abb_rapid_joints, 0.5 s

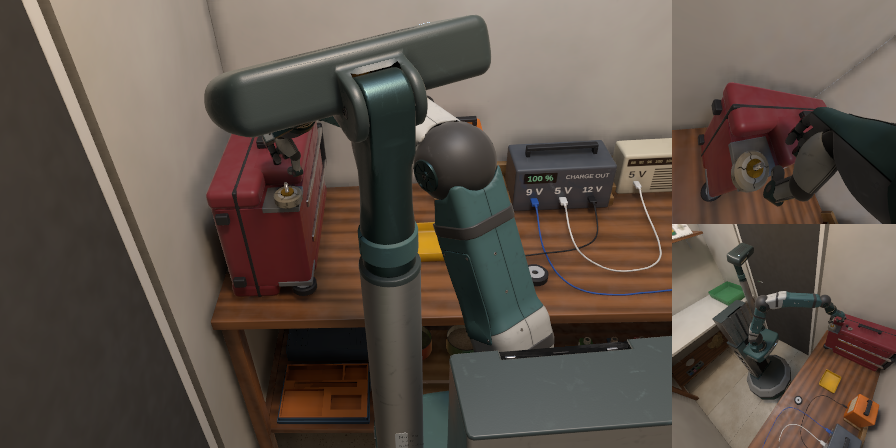R joints -32 17 82 43 0, 568 334 1027, 1 0 -100, 85 53 0, 24, tips 16 20 106, 16 73 107, 7 44 74. Torso joints 462. Base. Camera -428 194 1643, 79 4 -61, -2 -99 -10
MoveAbsJ [-31.9,17.5,82.2,43.1,-0.3], vmax, fine, tool0;
g_MoveTo 24.0;
Set_thumb [16.0,19.6,106.3];
Set_index [16.5,73.4,107.2];
Set_middle [6.5,43.8,73.8];
Set_torso [461.5];
Set_base [0.0,0.0,0.0];

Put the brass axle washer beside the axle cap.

MoveAbsJ [-32.9,15.0,87.0,40.7,-0.1], vmax, fine, tool0;
g_MoveTo 22.0;
Set_thumb [17.0,21.1,106.4];
Set_index [16.6,73.0,107.6];
Set_middle [6.5,43.8,73.9];
Set_base [-0.1,0.0,0.0];
